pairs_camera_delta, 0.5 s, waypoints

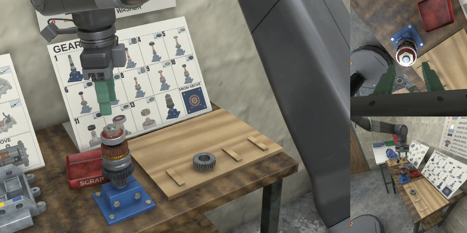R -131 -29 791, 6 86 50, 2 -50 87, 46. Camera 614, -6 -87 -50

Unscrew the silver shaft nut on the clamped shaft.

position x=+5 y=+48 z=+21 rotation rx=+0.0 ry=+0.5 rz=+0.2
